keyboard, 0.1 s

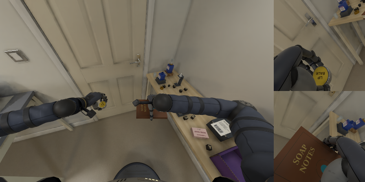R 83 480 319, 0 100 0, -1 0 100, 96, tips 17 -26 116, 22 113 120, 5 113 122, -12 112 119, -28 105 102. L -212 466 337, 10 97 24, -36 26 -90, 40, tips 15 -17 124, 22 -72 126, 5 -72 125, -12 -65 122, -28 -67 110. Base. Head 0 46. Camera 647, 0 72 70, 100 0 0

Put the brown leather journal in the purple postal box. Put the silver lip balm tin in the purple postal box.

L> x15 B 0 0 -2.4
